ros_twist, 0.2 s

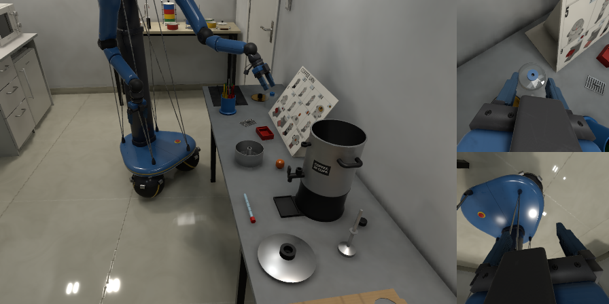R 136 -225 636, -15 3 -99, -9 -100 -2, 94. L 769 197 876, 64 -3 -77, -5 -100 0, 58. Base. Camera 1500 -1276 1520, -46 69 -56, 82 57 3

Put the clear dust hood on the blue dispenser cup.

right_twist: {linear: {x: 0.000, y: 0.000, z: 0.000}, angular: {x: 0.00, y: 0.00, z: 0.00}}
right_gripper: {position: 0.094}
left_twist: {linear: {x: 0.055, y: -0.008, z: -0.068}, angular: {x: 0.00, y: 0.00, z: 0.00}}
left_gripper: {position: 0.058}
cmd_vel: {linear: {x: 0.000, y: 0.000}, angular: {z: 0.00}}
